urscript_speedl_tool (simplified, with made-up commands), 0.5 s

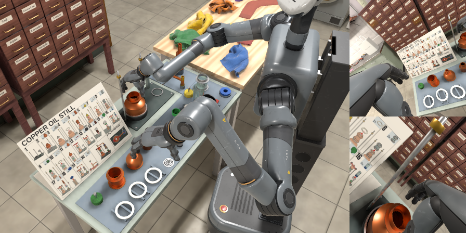R -193 1029 1080, 2 100 3, -91 0 42, 79, tips 17 -1 123, 28 94 125, 6 95 125, -13 41 67. L -53 776 557, 0 100 0, 95 0 -32, 96, tips 17 13 122, 29 -106 123, 6 -107 125, -18 -107 121. Base. Camera 1956, 0 74 67, 100 0 0

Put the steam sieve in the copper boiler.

right: speedl(in_tool([0.000, 0.001, -0.005, 0.00, 0.00, 0.00]), a=5)
right: rq_move(45)
right: set_thumb([0.000, 0.000, 0.000])
right: set_index([0.000, 0.000, 0.000])
right: set_middle([0.000, 0.000, 0.000])
right: set_ring([0.000, 0.000, 0.000])
left: speedl(in_tool([0.000, 0.000, 0.000, 0.00, 0.00, 0.00]), a=5)
left: rq_move(0)
left: set_thumb([0.000, 0.000, 0.000])
left: set_index([0.000, 0.000, 0.000])
left: set_middle([0.000, 0.000, 0.000])
left: set_ring([0.000, 0.000, 0.000])
set_base([0.000, 0.000, 0.000])
